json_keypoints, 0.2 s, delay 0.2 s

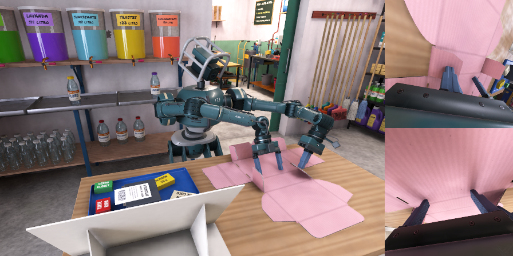R 522 148 868, 52 3 -86, -7 100 0, 100. L 570 266 897, 18 -49 -85, 5 -86 51, 0. Base. Camera 1210 -424 1429, -87 27 -40, 30 95 0
{"right": {"points": [460.4, 144.2, 970.7, 526.3, 88.6, 867.9, 518.4, 208.2, 868.1]}, "left": {"points": [548.8, 325.0, 999.6, 570.6, 257.3, 902.4, 569.7, 274.5, 892.3]}, "base": [0.0, 0.0, 0.000]}

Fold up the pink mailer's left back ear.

{"right": {"points": [464.0, 142.8, 954.4, 527.3, 87.5, 849.8, 519.5, 207.4, 850.7]}, "left": {"points": [555.3, 319.9, 995.9, 574.6, 254.4, 896.7, 573.5, 272.2, 886.8]}, "base": [0.0, -0.1, 0.000]}
